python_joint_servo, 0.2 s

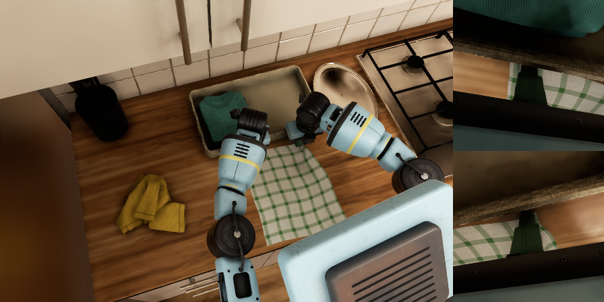R joints 129 6 -104 44 106 -87 37, 666 -97 924, 0 0 -100, -1 -100 0, 0. L joints 128 -1 -103 34 -75 90 -146, 673 75 923, -1 1 -100, 0 -100 -1, 0. Torso joints 361. Base. Camera 253 279 1944, 40 -13 -91, -29 -96 1
right.servo_j([2.257, 0.102, -1.821, 0.767, 1.848, -1.523, 0.650])
right.gripper.move(0.000)
left.servo_j([2.229, -0.009, -1.797, 0.593, -1.311, 1.563, -2.552])
left.gripper.move(0.000)
torso.move(0.361)
base.move(0.000, 0.000, 0.000)

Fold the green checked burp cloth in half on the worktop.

right.servo_j([2.259, 0.098, -1.816, 0.758, 1.852, -1.534, 0.645])
right.gripper.move(0.007)
left.servo_j([2.233, 0.002, -1.792, 0.609, -1.306, 1.561, -2.545])
left.gripper.move(0.007)
